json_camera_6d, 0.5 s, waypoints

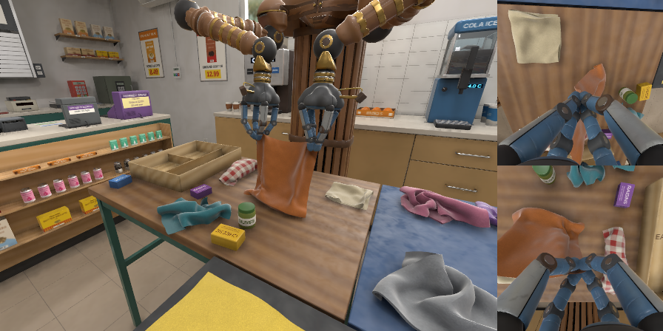R 33 -108 809, -7 97 23, -20 -24 95, 4, tips 0 -12 176, 10 -2 175, 1 12 176, -10 3 175. L 207 -67 701, -7 97 23, 19 24 -95, 1, tips 0 10 181, 9 -1 183, 0 -11 184, -10 1 184. Base. Camera 391, -2 -93 -36
{"right": {"position": [0.033, -0.108, 0.809], "rotation": [-0.978, -0.020, -0.207, -0.196, -0.237, 0.952], "gripper": 0.004, "thumb": [0.000, -0.012, 0.176], "index": [0.010, -0.002, 0.175], "middle": [0.001, 0.012, 0.176], "ring": [-0.010, 0.003, 0.175]}, "left": {"position": [0.207, -0.067, 0.701], "rotation": [0.978, 0.021, 0.206, 0.195, 0.237, -0.952], "gripper": 0.001, "thumb": [0.000, 0.010, 0.181], "index": [0.009, -0.001, 0.183], "middle": [0.000, -0.011, 0.184], "ring": [-0.010, 0.001, 0.184]}, "base": [0.000, 0.000, 0.000]}

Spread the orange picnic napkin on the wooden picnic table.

{"right": {"position": [0.062, -0.081, 0.863], "rotation": [-0.974, -0.072, -0.216, -0.200, -0.186, 0.962], "gripper": 0.000, "thumb": [0.000, -0.002, 0.171], "index": [-0.004, 0.000, 0.166], "middle": [0.000, -0.003, 0.166], "ring": [0.004, 0.000, 0.166]}, "left": {"position": [0.234, -0.041, 0.755], "rotation": [0.974, 0.073, 0.216, 0.200, 0.184, -0.962], "gripper": 0.000, "thumb": [0.000, -0.012, 0.168], "index": [-0.023, 0.000, 0.165], "middle": [0.000, 0.023, 0.164], "ring": [0.023, 0.000, 0.165]}, "base": [0.000, 0.000, 0.000]}
